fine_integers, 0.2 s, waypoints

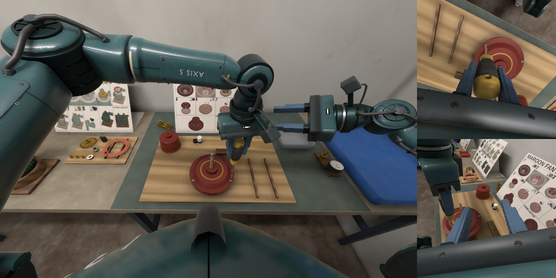R 443 -191 1091, 38 88 -28, 90 -29 32, 50. L 384 -79 1020, 0 0 -100, -18 98 0, 32. Base. Head 0 45. Camera 111 0 1336, 71 0 -70, 0 -100 0
44293,-19068,109064,-16073,-14901,-15009,4971,38360,-7904,102035,2886,-31240,-58,3237,0,0,0,11,7790

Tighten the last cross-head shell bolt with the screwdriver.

44356,-19110,109159,-16073,-14904,-15009,4971,38262,-7945,102002,16090,-26912,-31,1848,-46,30,-1,-97,7784
